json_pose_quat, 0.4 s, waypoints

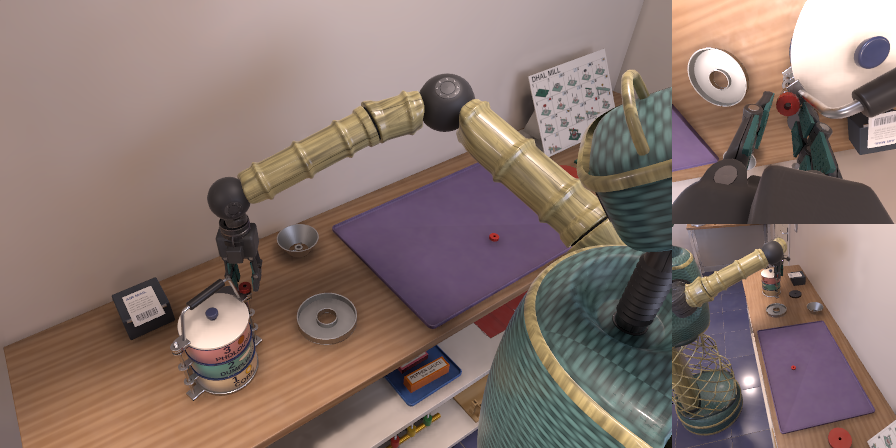R 748 200 211, -1 0 -100, 68 74 -1, 37. Base. Camera -46 583 1087, 59 -49 -65, -65 -76 -3
{"arm": {"position": [0.748, 0.200, 0.211], "rotation": [0.004, -0.364, -0.931, 0.003], "gripper": 0.037}, "base": [0.000, 0.000, 0.000]}

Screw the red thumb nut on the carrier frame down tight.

{"arm": {"position": [0.749, 0.205, 0.211], "rotation": [0.004, -0.269, -0.963, 0.003], "gripper": 0.000}, "base": [0.000, 0.000, -0.001]}
